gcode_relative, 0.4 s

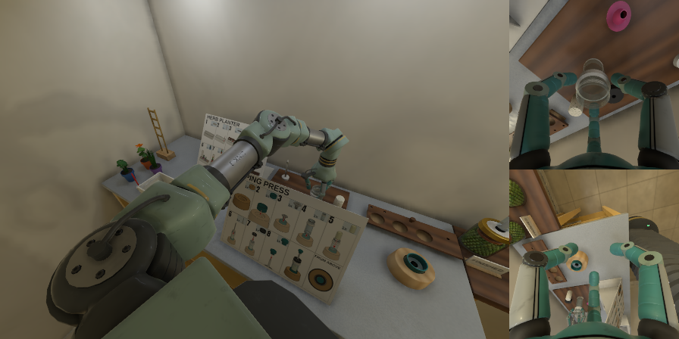R 547 -350 299, 0 0 -100, -88 48 0, 55, tips 0 -36 147, 31 18 147, -31 18 147. L 647 238 113, 0 0 -100, -13 99 0, 59, tips 0 37 147, 33 -19 147, -32 -19 147. Base. Head 44 40. Camera 89 60 672, 54 54 -65, 70 -71 0

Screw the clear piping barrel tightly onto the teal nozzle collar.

T1 G91 G1 X0.0 Y0.0 Z0.0 A0.0 B0.0 C0.0 S55.2
T2 G91 G1 X-0.8 Y-0.2 Z-3.6 A0.0 B0.0 C0.0 S36.4
T2 M100 (thumb) 0.0 -13.2 -3.8
T2 M100 (index) -15.3 8.7 -6.0
T2 M100 (middle) 15.2 8.4 -5.6
